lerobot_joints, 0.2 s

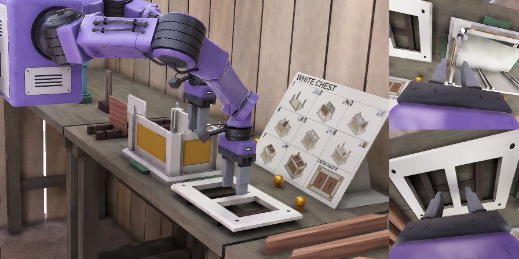R joints 110 65 42 107 -71 -69 55, 454 -348 881, 0 0 -100, -3 100 0, 52. L joints 99 -6 68 71 -48 -86 100, 473 -112 968, 0 0 -100, -3 100 0, 36. Torso joints 820. Base. Camera -354 -1617 1417, 46 85 -26, 88 -47 5
{"right_j1.pos": 109.8, "right_j2.pos": 65.3, "right_j3.pos": 42.1, "right_j4.pos": 106.6, "right_j5.pos": -71.3, "right_j6.pos": -69.3, "right_j7.pos": 55.1, "right_grip.pos": 56, "left_j1.pos": 99.4, "left_j2.pos": -6.2, "left_j3.pos": 68.4, "left_j4.pos": 71.4, "left_j5.pos": -48.1, "left_j6.pos": -85.6, "left_j7.pos": 99.7, "left_grip.pos": 38, "t1.pos": 819.8, "forward.pos": 0.0, "left.pos": 0.0, "turn_left.pos": 0.0}

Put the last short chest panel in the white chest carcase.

{"right_j1.pos": 109.8, "right_j2.pos": 65.3, "right_j3.pos": 42.1, "right_j4.pos": 106.6, "right_j5.pos": -71.2, "right_j6.pos": -69.4, "right_j7.pos": 55.2, "right_grip.pos": 56, "left_j1.pos": 105.2, "left_j2.pos": -2.3, "left_j3.pos": 71.9, "left_j4.pos": 75.3, "left_j5.pos": -42.7, "left_j6.pos": -91.3, "left_j7.pos": 99.6, "left_grip.pos": 38, "t1.pos": 819.4, "forward.pos": 0.1, "left.pos": 0.0, "turn_left.pos": 0.0}
